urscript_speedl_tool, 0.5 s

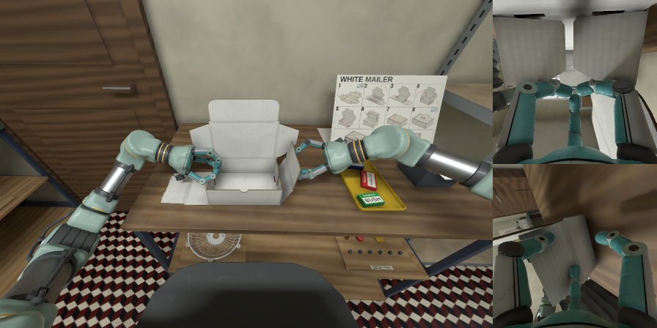R 167 387 425, -77 57 28, 24 67 -71, 71, tips 0 -43 146, 38 22 147, -37 23 146. L -82 386 413, 94 34 -2, -14 45 88, 10, tips 0 11 129, 7 -9 129, -14 -9 132. Base. Head 1 42. Camera 473, 0 67 75, 100 0 0

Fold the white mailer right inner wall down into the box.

speedl(in_tool([-0.049, -0.019, 0.059, -0.05, 0.13, 0.00]), a=5) # right
rq_move(127) # right
set_thumb([0.000, 0.000, 0.000]) # right
set_index([0.000, 0.000, 0.000]) # right
set_middle([-0.001, 0.001, 0.002]) # right
speedl(in_tool([0.000, 0.000, 0.000, 0.00, 0.00, 0.00]), a=5) # left
rq_move(224) # left
set_thumb([0.000, 0.000, 0.000]) # left
set_index([0.000, 0.000, 0.000]) # left
set_middle([0.000, 0.000, 0.000]) # left
set_base([0.000, 0.000, -0.002])
set_head([0.00, 0.00])
